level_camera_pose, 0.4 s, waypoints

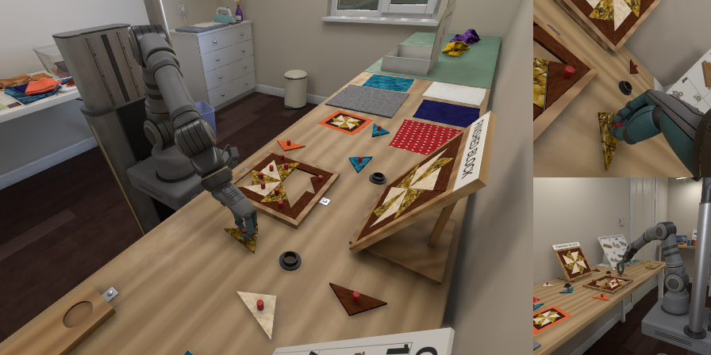R -68 441 397, 0 100 0, 69 0 -72, 6, tips 12 29 104, 18 47 106, 3 49 104. Base. Camera 462, -3 60 80, 100 5 0
R483610349500600500569500428006t500500500i500500500m500500500 B500500500

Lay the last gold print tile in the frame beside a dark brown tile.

R483608349500600500569500428000t500504499i500496499m500498500
